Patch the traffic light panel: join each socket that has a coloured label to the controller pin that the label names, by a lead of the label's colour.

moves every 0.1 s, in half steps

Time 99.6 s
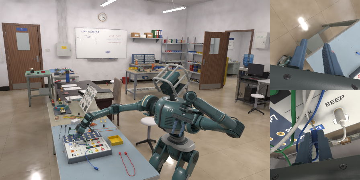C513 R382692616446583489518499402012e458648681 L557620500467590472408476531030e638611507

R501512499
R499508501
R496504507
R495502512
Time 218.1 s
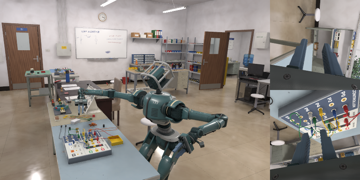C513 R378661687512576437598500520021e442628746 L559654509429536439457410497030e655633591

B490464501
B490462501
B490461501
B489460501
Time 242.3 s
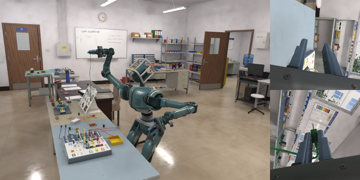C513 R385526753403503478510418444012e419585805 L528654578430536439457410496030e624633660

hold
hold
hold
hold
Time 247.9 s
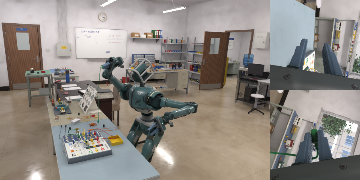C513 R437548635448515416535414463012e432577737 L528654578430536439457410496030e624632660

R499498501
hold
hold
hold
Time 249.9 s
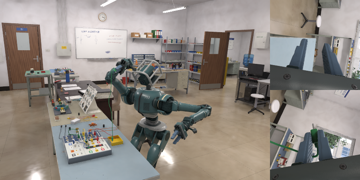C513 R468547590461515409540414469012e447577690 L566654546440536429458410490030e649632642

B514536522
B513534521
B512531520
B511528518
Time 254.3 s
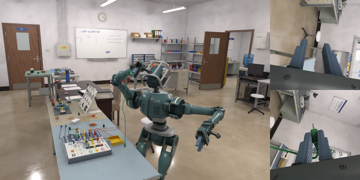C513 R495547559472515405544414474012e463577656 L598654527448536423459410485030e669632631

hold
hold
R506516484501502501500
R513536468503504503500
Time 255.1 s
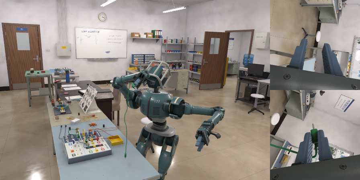C513 R499568551465519408545418466012e466582650 L598654527448536423459410485030e669632631

R485624502516512509500
R467616515519514509500
R442604533522514509500
R421586544523512510500
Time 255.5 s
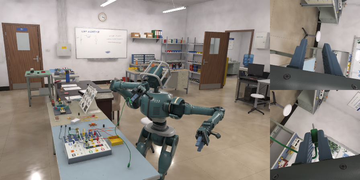C513 R492593554455527415547427451012e460588649 L598654527448536423459410485030e669632631

R410572550526512510500
R407568553529512510500
R409572552529512510500
R413576550529512510500
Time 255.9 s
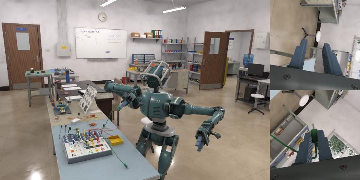C513 R472609565446539426548442435012e447591657 L598654527448536423459410485030e669632631

R415582547530510509500
R418586547531508507500
R421588544533508506500
R424590544531506504500
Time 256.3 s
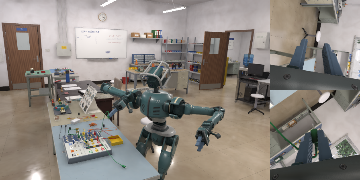C513 R454627574439551440546461420012e438597664 L597654527448536423459410485030e669632631

R425592542530506503500
R425594542530504503500
R425594542530504503500
R425594542528502502500
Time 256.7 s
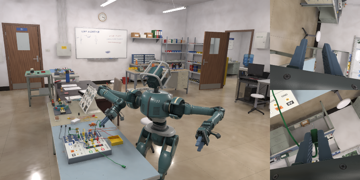C513 R438647584435561454544481412012e431604670 L598654527448536423459410485030e669632631

R425594542525502499500
R428596542523502499500
R436604536520502499500
R449608529514500499500
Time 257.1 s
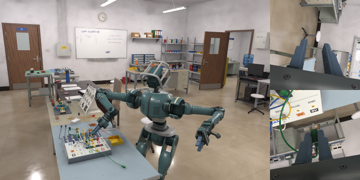C513 R423668592435568466543497410012e426613676 L598654527448536423459410485030e669632631

R468604520508500500500
R485592510
R497570503
R500546500
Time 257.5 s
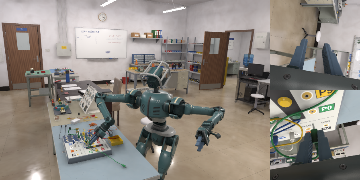C513 R418688595435569469543500410012e425622675 L598654527448536423459410485030e669632631

R500522500
R500506500
hold
hold
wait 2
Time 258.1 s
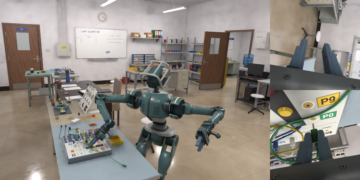C513 R418691595435569469543500410012e425623675 L598654527448536423459410485030e669632631

R500498500
hold
hold
hold
R498506496
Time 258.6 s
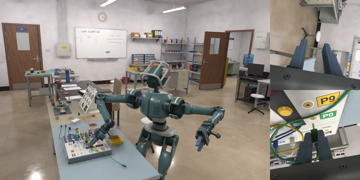C513 R418690595435569469543500410012e425623675 L598654527448536423459410485030e669632631

R495512493
R497512494
R499510499
R500508500
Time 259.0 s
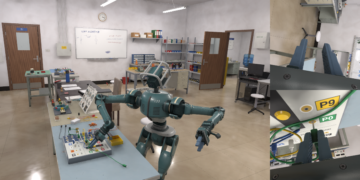C513 R418693594435569469543500410012e425624674 L598654527448536423459410485030e669632631

R500510500
R500512500
R500512500
R500514500
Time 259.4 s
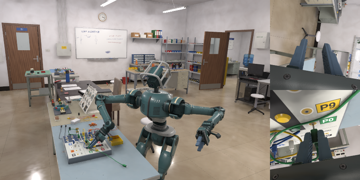C513 R418694594434569469543500410012e425625673 L598654527448536423459410485030e669632631

hold
hold
R500504500
R500494500
R497488497
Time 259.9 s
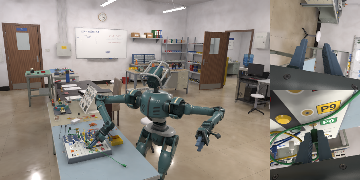C513 R418694594435570469543500410012e425625674 L597654527448536423459410485030e669633631

R494490497
hold
R497502500
R499506501
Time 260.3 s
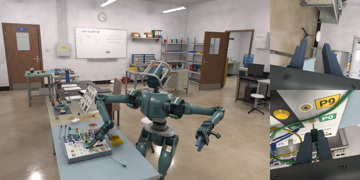C513 R417693594435569469543500410012e425625674 L598654527448536423459410485030e669632631

R500508500
R500512500
R500514500
R500516500
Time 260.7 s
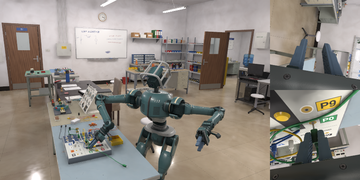C513 R417693594434568469543500410012e425625674 L598654527448536423459410485030e669632631

hold
hold
R500504500
R500496500
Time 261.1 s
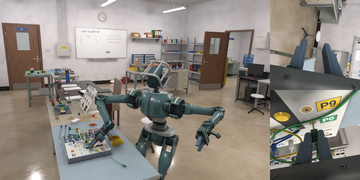C513 R417693594435569469543500410012e425625674 L598654527448536423459410485030e669632631

R503492500
R504492501
R504498501
R501502501
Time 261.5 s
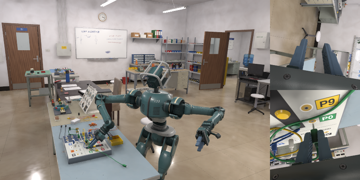C513 R418692594435569469543500410012e425624674 L598654527448536423459410485030e669633631

R501506501
R500508500
R500512500
R500512500
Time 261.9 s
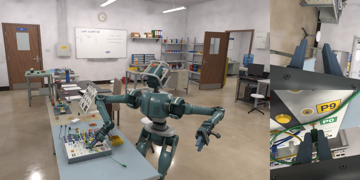C513 R418694594435569469543500410012e425625674 L598654527448536423459410485030e669632631

R500510500
hold
hold
hold
R500508500
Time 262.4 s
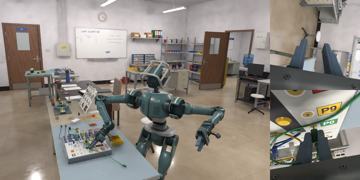C513 R418695594435569469543500410012e425626674 L598654527448536423459410485030e669632631

R500514500
R500518500
R500520500e503500494
R501524501e501506496
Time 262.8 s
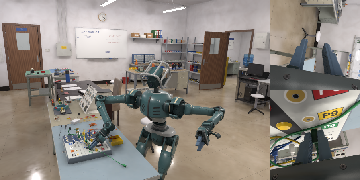C513 R418697594434568468543500410012e425626673 L598654527448536423459410485030e669633631

R500524503e503506494
Re501508496
hold
hold
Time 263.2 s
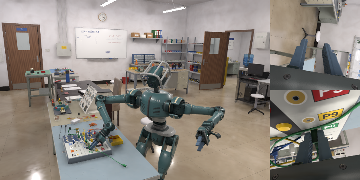C513 R418697594434568468543500410012e426626672 L598654527448536423459410485030e669632631

hold
R500514500
R500506500
R500500500
R500496500
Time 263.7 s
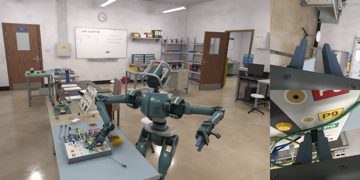C513 R418697594435569469543500410012e425626673 L598654527448536423459410485030e669632631

R500494500
hold
hold
R500500500
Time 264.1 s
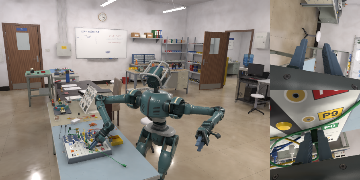C513 R418697594435570469543500410012e425626673 L597654527448536423459410485030e669632631

hold
hold
hold
R500500500500500500510
R500500500500500500509
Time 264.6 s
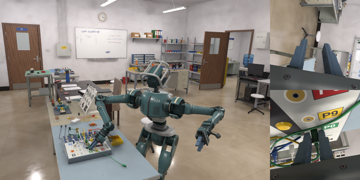C513 R418697594435569469543500410019e425626673 L598654527448536423459410485030e669632631

hold
R501500501
R507494504
R519476509
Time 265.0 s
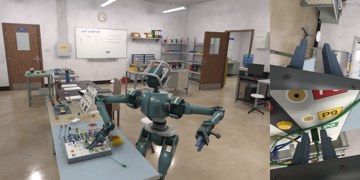C513 R419696595435569469543500410021e425626673 L598654527448536423459410485030e669632631

R533454509501502499509
R550430502501504493500
R562422489504506481500
R566430473506510470500
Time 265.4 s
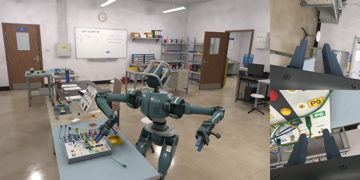C513 R430681594441576472540498408030e426619673 L598654527448536423459410485030e669632631

R568446462508512459500
R571466456507516452500
R573480456505520447500
R572490458502522445500
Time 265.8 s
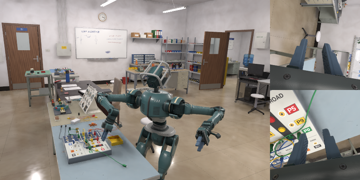C513 R445674585469593482525490404030e431617664 L598654527448536423459410485030e669632631

R569494458501522443500
R568498459501524443500
R568502459498526443500
R568504459498528443500
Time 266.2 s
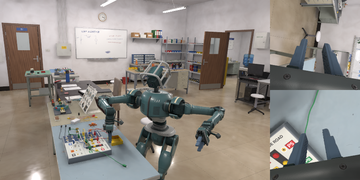C513 R460674576507599484501484401030e434622658 L598654527448536423459410485030e669632631

R566506461495528444500
R564512461494530445500
R564520461495532446500
R564532461497534448500
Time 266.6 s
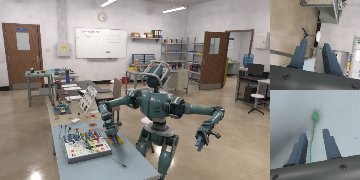C513 R474677568541588476473487405030e436632655 L598654527448536423459410485030e669632631

R557548465494534451500
R547568470494534454500
R536582476496530458500
R528584482497524468500
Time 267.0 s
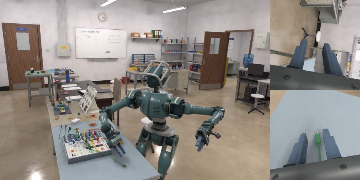C513 R484693562560571462448498414030e438648657 L598654527448536423459410485030e669632631

R519576488496516480500
R512556492
R508538494500502497500
R503516497500500500500
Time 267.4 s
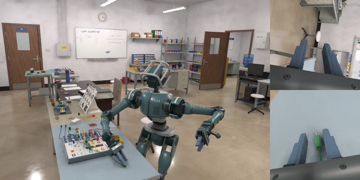C513 R486703560562566458444500417030e441657657 L598654527448536423459410485030e669632631

R500504500
hold
hold
R497506500
R497514500499500499500
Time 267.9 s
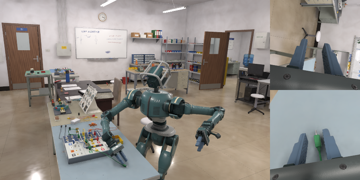C513 R486703560562566458444500417030e442658657 L598654527448536423459410485030e669632631

R497516500498500496500
R499516501498500496500
R500516500
R500516500
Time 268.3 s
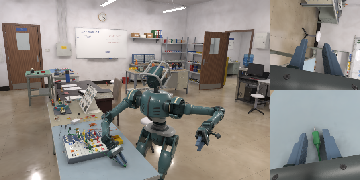C513 R486708561563565457444500417030e443660658 L598654527448536423459410485030e669632631

R500514500
R500514500
hold
R500504500
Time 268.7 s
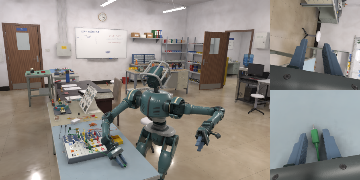C513 R486710561563564457444500417030e443661658 L598654527448536423459410485030e669632631

hold
hold
R500504500500500500470
hold
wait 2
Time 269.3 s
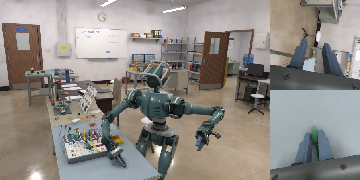C513 R486710561564564457444500417013e443662658 L598654527448536423459410485030e669632631

hold
hold
R500492500
R500470500
R497440503504504496500e477466504
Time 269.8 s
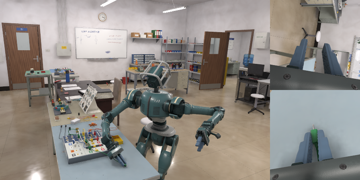C513 R486707561563564457444500417012e442660658 L598654527448536423459410485030e669632631

R493414510511512485500
R488404516519520477500
R485404522524524471500
R484410526527526468500
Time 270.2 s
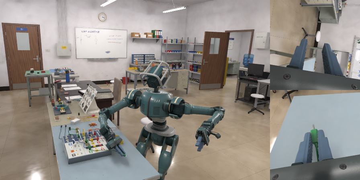C513 R483688564567560456435519427012e435652662 L598654527448536423459410485030e669632631

R483418525529528469500
R481424526530530468500
R481428529531532466500
R479432532531532466500
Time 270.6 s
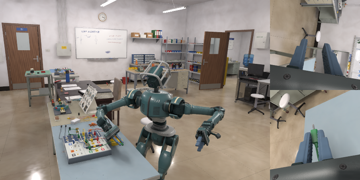C513 R480673569570555454429545446012e429646669 L598654527448536423459410485030e669632631

R474440536533530468500
R469448542534530466500
R466456548534532466500
R462464552534532466500
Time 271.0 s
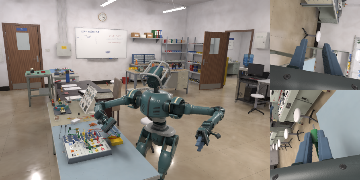C513 R473660578571549449436574482012e424640681 L598654527448536423459410485030e669632631

R461474557536532468500
R460484558536532468500
R458492560537534469500
R458500560537534469500
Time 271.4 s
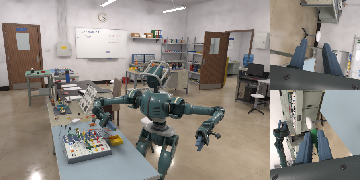C513 R464656591568546444455588517012e420637696 L598654527448536423459410485030e669632631

R457504561537534469500e496478575
R457508561537532469500
R456510563539532470500
R457514564540534472500
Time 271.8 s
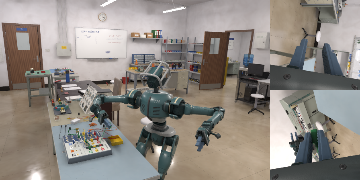C513 R455657604564547440484585550012e420633712 L598654527448536423459410485030e669633631

R454514564540534472500
R453514565539534473500
R452514567539534473500
R453514568539534476500
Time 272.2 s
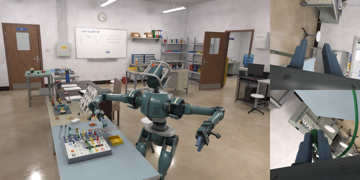C513 R444660618558553438516567572012e423631726 L598654527448536423459410485030e669633631

R452514570540534477500
R449516573539534479500
R446516576539534479500
R443518579539534482500
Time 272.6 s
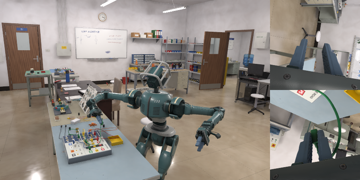C513 R435663631552560440541544580012e427629738 L598654527448536423459410485030e669633631

R441518581538534483500
R438520584536532484500
R435522587535530486500
R437536586531526490500
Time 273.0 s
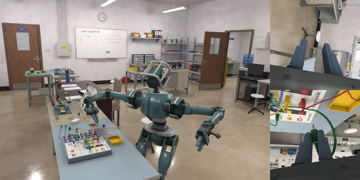C513 R420667652546571446567512573012e432628747 L598654527448536423459410485030e669633631

R442558577527524492500
R457576558518516495500
R476584532508508497500
R489576512503502500500
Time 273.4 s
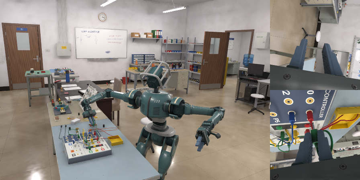C513 R411682664543576451576500565012e434628749 L598654527448536423459410485030e669633631

R497556500
R500532500
R500514500
hold
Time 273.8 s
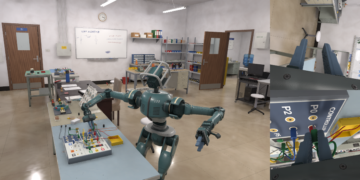C513 R410690665542576451576500565012e433628748 L598654527448536423459410485030e669633631

hold
hold
hold
hold
R503508500
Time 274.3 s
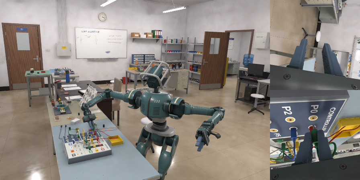C513 R410690665542576451576500565012e433628748 L598654527448536423459410485030e669633631

R504518501
R503518500
R500510500
R500508500
